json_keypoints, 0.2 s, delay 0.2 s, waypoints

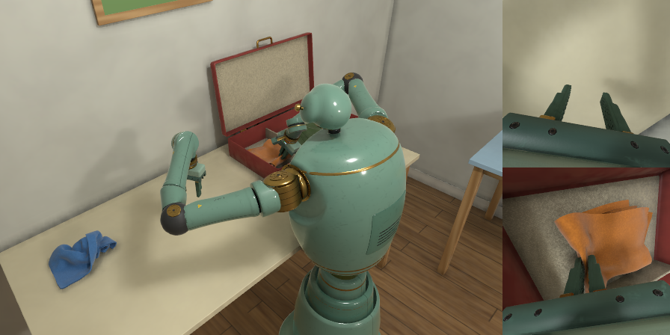R 504 -177 71, 40 -1 -92, 92 0 40, 9. L 454 343 180, 4 1 -100, 88 48 4, 50. Base. Camera -528 866 1037, 63 -52 -57, -66 -75 -4
{"right": {"points": [456.4, -175.8, 181.5, 491.0, -176.9, 65.7, 517.1, -177.0, 77.0]}, "left": {"points": [448.5, 342.0, 300.1, 484.0, 359.7, 181.7, 423.2, 326.2, 178.8]}, "base": [0.0, 0.0, 0.000]}

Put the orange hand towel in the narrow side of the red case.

{"right": {"points": [437.5, -174.3, 178.7, 475.1, -175.2, 64.0, 498.7, -175.3, 74.7]}, "left": {"points": [448.6, 341.2, 300.4, 484.2, 359.0, 182.0, 423.3, 325.4, 179.1]}, "base": [0.2, -0.3, 0.000]}
